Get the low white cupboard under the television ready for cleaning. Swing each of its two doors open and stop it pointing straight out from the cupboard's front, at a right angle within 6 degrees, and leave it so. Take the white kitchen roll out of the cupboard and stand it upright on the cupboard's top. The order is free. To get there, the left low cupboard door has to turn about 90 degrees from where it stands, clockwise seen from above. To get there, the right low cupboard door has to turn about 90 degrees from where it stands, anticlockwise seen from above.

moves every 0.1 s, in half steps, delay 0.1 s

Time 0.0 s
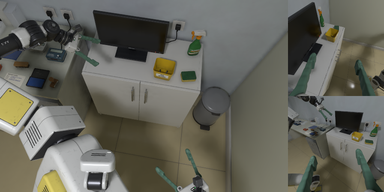C564 R530721289460544580587490548124e588720165 L443730426573568506501508400124e343660356

hold
L504512499500498500500
L512528496498494499492
L522552491497488497500
L531572490495484496493
L534586487495480496500
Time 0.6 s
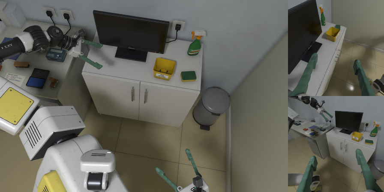C564 R530721289460544580587490548124e588720165 L447739424574567509507506400114e342662357

L538592483495478496493
L538594482498478495500
L536596481499478496493
L534598480499478496500
L533598480499476496493
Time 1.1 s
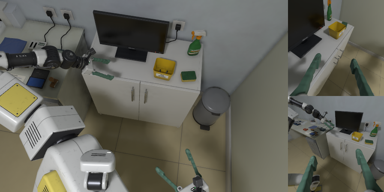C564 R530721289460544580587490548124e588720165 L457764420573564522527502404096e342673368

L531598477499476496500
L531596477499476496492
L531596477501474498500
L529598476501472498492
L527598478501472498500
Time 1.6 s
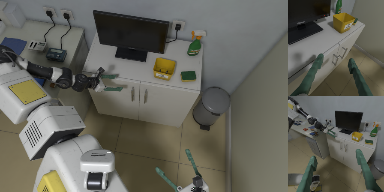C564 R530721289460544580587490548124e588720165 L466793413568562540551499414074e352698388

L524594479502470501500
L526592481501470503491
L525590483499470502500
L527588490499470502490
L530586500499470502500e583632510
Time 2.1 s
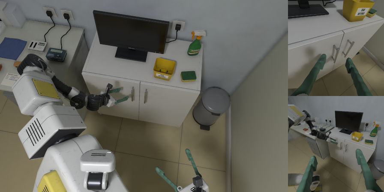C564 R530721289460544580587490548124e588720165 L472816408556563554570499429062e366725398

L533580507499472502495
L530560512502478501500
L521540514502486501500
L511518510
hold
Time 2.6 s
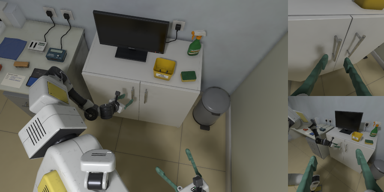C564 R530721289460544580587490548124e588720165 L479833409544564563582500443052e383751398

L499500502500498500500
hold
L500500500
hold
hold
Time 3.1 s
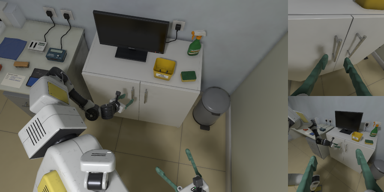C564 R530721289460544580587490548124e588720165 L479833409543564564583500444052e384752398

L510512514
L518526527
L525538538500498500500
L528542542
L525538538
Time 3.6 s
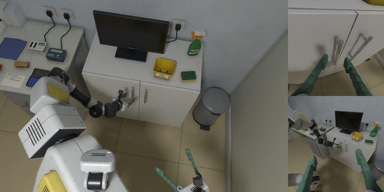C564 R530721289460544580587490548124e588720165 L483839416543563565583500445052e386753398

L519530530497498501500
L511516517
hold
hold
L499500497500500500460
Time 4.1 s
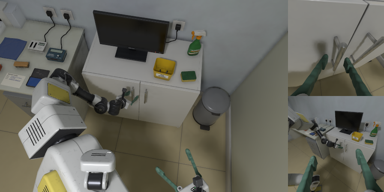C564 R530721289460544580587490548124e588720165 L487844421542564565584500446052e389755398

L501500498500500500460
L500500500500500500460
L500500500500500500460
L500500500
hold
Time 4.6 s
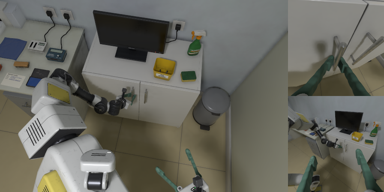C564 R530721289460544580587490548124e588720165 L487845421542564565584500446011e389755398

hold
hold
R499502502 L496500499
R498510516497500501500 L493500485500506500500
R496520535495502502492 L487500464500512500500
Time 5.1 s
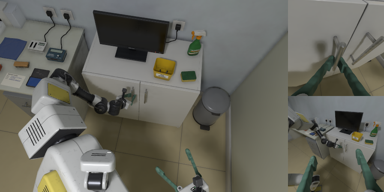C564 R530722290460545580587491548124e589721167 L487845420543564564583500444010e389755398

R492532559495502502500 L478500441500520500500
R488542572493504502486 L468500417500526500500
R487548580493506502500 L456500402499530502500e467488493
R487552586493506502488 L448500399497532501500e463484491
R488554589491506501500 L442500406499532502500e456482491
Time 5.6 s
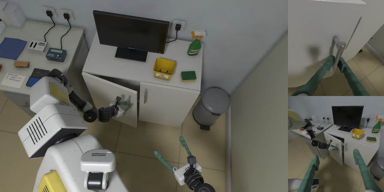C564 R528732307461548579588496546108e592725186 L480844401556563554569500428010e383754396

R487556591491506501494 L434500409499532502500e455478490
R485554590494506500500 L429500414499530502500
R484554588494506498494 L423500418499530502500
R484556588494508498500 L416500424499532502500
R483556590496508499494 L413500429499532502500
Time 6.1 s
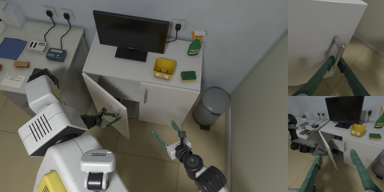C564 R525747332464553576590500543091e590732213 L461844377570563534544500410010e371748394

R482556589498508499500 L408500436499530502500
R482556587498508499494 L403500443499530502500
R482556587498510499500e464526568 L401500450501530503500
R482556589500510500494e464522561 L397500455501530503500
R482556589502510501500e458530559 L394500463501530503500
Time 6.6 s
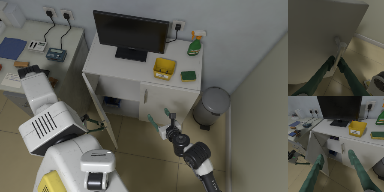C564 R521763356469556577593501537077e582739233 L436844361577563511515499401010e361737392

R482558587503510499494 L392500471501530503500
R480558586503510499500 L389500478501530503500
R480558586504510501493 L387500484502528501500
R480558586506512502500 L386500492502528501500
R481558584506512500495 L390500500501530503500
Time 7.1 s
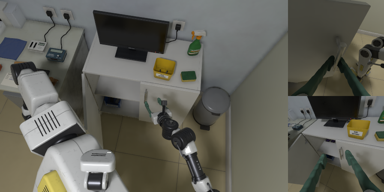C564 R516778380475555580595501530060e570747249 L406844354577563489486499401010e357728392

R480554582508512501500 L394500507501528503500
R482550574508510501497 L401500512502526501500
R488542559506508500500 L419500514502520501500
R491530544506506500500 L443500512502514501500
R497514522 L472500507502508501500
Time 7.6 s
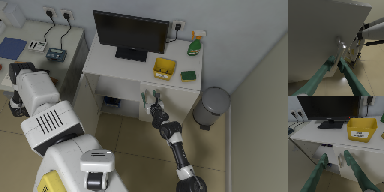C564 R511792399481551584597500522052e555753262 L381844357572563470462499408010e355726391

R502504507502504501500 L490500503
hold
L500500500502498501500
hold
hold
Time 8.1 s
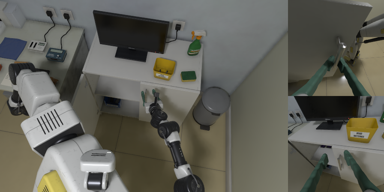C564 R511793401482549585598500520052e552754263 L378844357571563469460499408010e355727391

R500500500 L499500502502500501534
hold
hold
hold
hold
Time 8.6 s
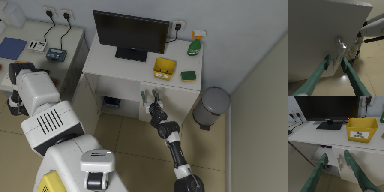C564 R511793401482549585598500520052e552754263 L378844357570564469460500408041e355727391

hold
L498498499
L483488505
L468472512501500503500
L456452523502500505500
L451434530502500505506
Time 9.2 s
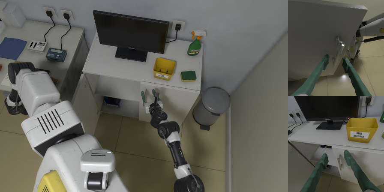C564 R511793401482549585598500520052e552754263 L375841359570565469460500408044e355725391

L465416539501498504500
L488406547501494503512e503404503
L514406551500490500500
L535412550499486496508
L550418549498482495500
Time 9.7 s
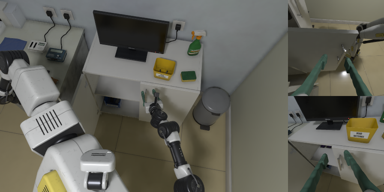C564 R511793401482549585598500520052e552754263 L369819370569568474464500407056e356702392

L564426554498478493508
L574436554498474493500
L583448554499472491508
L592466553499468491500
L596482553501466492507
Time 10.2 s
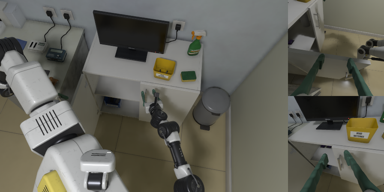C564 R511793401482549585598500520052e552754263 L387800384576564488485500401079e359682389

L598498553500466494500
L596512553499464496508e493502495
L595524548501464498500
L594534546503464499507
L590542544502464501500
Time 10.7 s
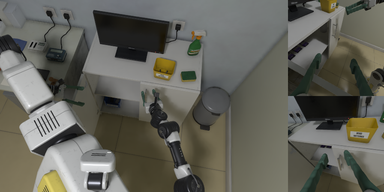C564 R511793401482549585598500520052e552754263 L414801397579560513517499401094e359680388

L589546544499464502508
L587550541499464504500
L585554540498464506507
L582560539497464508500
L580562537495464507509
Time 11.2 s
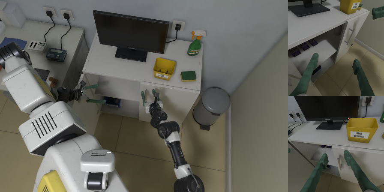C564 R511793401482549585598500520052e552754263 L439814409569561538548499412115e358698393

L577562535496466505500
L569558533498470506500
L555548524498476506500
L539534516497482503500
L518518508
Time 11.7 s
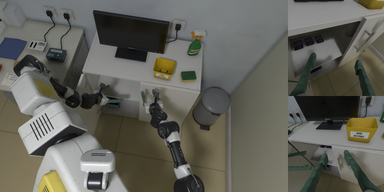C564 R511793401482549585598500520052e552754263 L458830417553565554571500430124e363726397

L506506502499498502500
hold
hold
L500500500
R500504500
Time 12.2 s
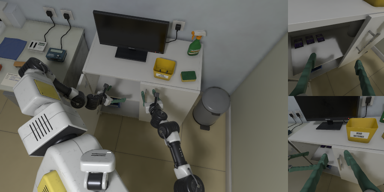C564 R511793401482549585598500520052e552754263 L461832418550566555574500433124e365730397

R498510499e504504501 L500498500e501498503
R498514499e506508502 Le499500504
R500520500e506514502 Le497502503
R502524501e506520502 L499498502e497502503
R500530500e506526502 Le497502503
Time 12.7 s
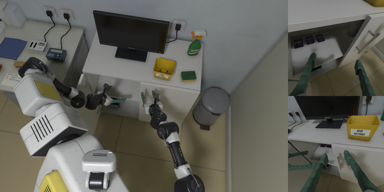C564 R511797401482549585598500520052e553756263 L461832418550567555574500433124e365730397

R500532500e508530503 Le495504502
R500536500e508534503 Le495504502
R500540500e508538503 Le495504502
R500540500e508540503 Le497502501
R500542500e508540503 Le497502501
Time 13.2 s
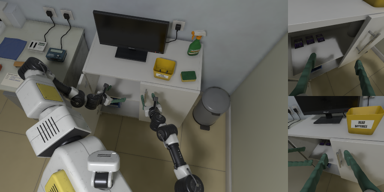C564 R511807401482549585598500520052e555765264 L461832418550567555574500433124e364731398

R500542500e508540503 Le496502499
R502542501e508540503 Le498500499
R502542501e509540503 Le498500499
R502540501e511542504 Le499498497
R500538500e511544504 Le499498497
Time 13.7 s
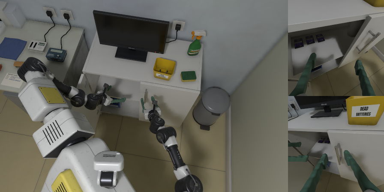C564 R511819401482549585598500520052e557778265 L461832418550567555574500433124e363731398

R500534500e513540507 L500500500e501496496
R500528500e513536507 Le501496496
R500524500e509530503 Le501496496
R500518500e506522502 Le501498496
R500514500e506514502 L500502500e501500498
